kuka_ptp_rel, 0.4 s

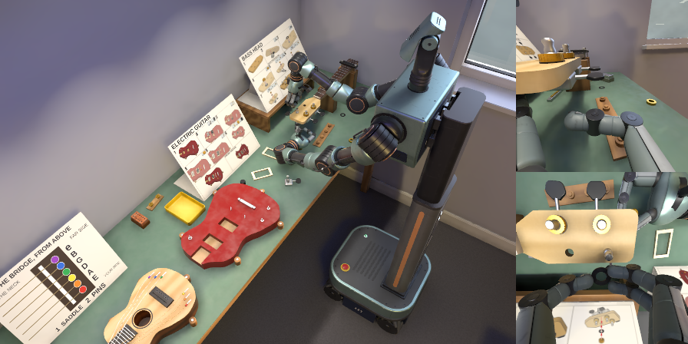R joints 45 -14 70 -11 -112 -86, 625 -126 179, 5 1 -100, -3 100 1, 18, tips 0 -20 130, 12 15 131, -12 15 131. L joints 32 -11 32 78 -85 -30, 506 -114 81, -12 -99 -5, -99 12 -9, 56, tips 0 -28 106, 12 -103 129, -12 -100 131. Torso joints 755. Base. Camera -243 1240 1497, 43 -52 -74, -81 -59 -6

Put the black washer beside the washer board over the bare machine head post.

R: PTP_REL {A1 1.17, A2 -0.97, A3 -2.93, A4 -0.23, A5 -0.68, A6 0.36}
R: GRIP(3.1)
L: GRIP(58.3)
